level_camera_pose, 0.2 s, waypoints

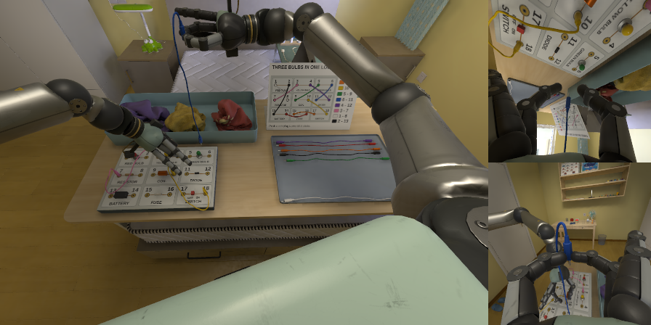R -144 189 501, -97 0 -25, -25 0 97, 5, tips 0 -13 129, 23 91 139, 0 9 130, -23 88 141. L -239 509 426, 43 86 26, -52 0 85, 24, tips 0 21 145, 23 -101 130, 0 -20 147, -23 -100 131. Base. Head -19 54. Camera 686, 0 81 58, 100 0 0
R464547375403500475475500597005t500500500i500500500m500500500r500500500 L440627357543586526448500585024t500500500i500500500m500500500r500500500 B500500500 E500500

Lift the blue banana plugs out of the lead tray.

R464547375403500475475500597000t500502499m500494496 L445627358536587532433500575032t500504500i500498498m500496500r500498498
